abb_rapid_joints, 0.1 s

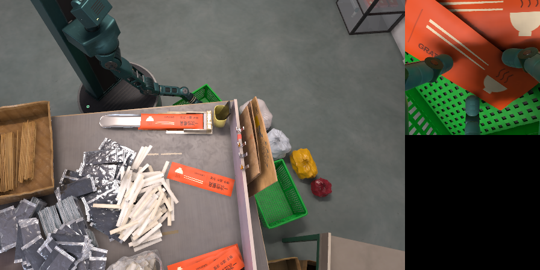R joints -50 19 48 111 37 89, 459 303 46, 33 5 -94, -93 -15 -33, 64, tips 0 -33 151, 39 23 152, -36 21 153. Torso joints 55. Camera 961 -468 1862, -20 33 -92, 79 61 5
MoveAbsJ [-49.7,18.7,47.8,110.5,36.9,88.6], vmax, fine, tool0;
g_MoveTo 63.9;
Set_thumb [0.0,-33.4,151.4];
Set_index [39.3,22.7,152.2];
Set_middle [-36.4,21.0,152.7];
Set_torso [54.8];

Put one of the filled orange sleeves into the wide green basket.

MoveAbsJ [-49.5,18.7,47.9,110.7,36.7,88.5], vmax, fine, tool0;
g_MoveTo 96.1;
Set_thumb [0.0,-55.6,152.0];
Set_index [49.3,28.7,152.2];
Set_middle [-50.4,29.0,152.7];
